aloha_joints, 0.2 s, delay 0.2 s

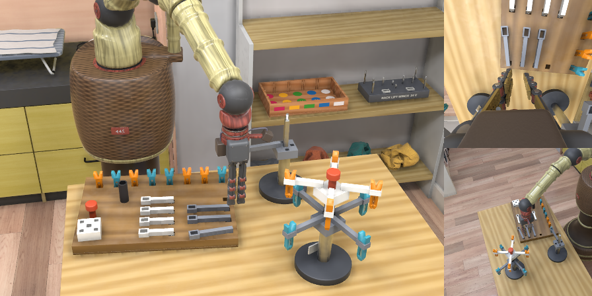R joints -26 52 14 52 0 62 108, 737 352 131, 0 0 -100, -99 -15 0, 27. Torso joints 276. Camera 1973 252 1059, -84 5 -54, 6 100 0
[-0.461, 0.913, 0.249, 0.903, -0.001, 1.074, 1.880, 0.21, 0.276]

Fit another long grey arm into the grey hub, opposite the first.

[-0.418, 1.031, 0.224, 0.806, -0.006, 1.070, 1.838, 0.21, 0.276]
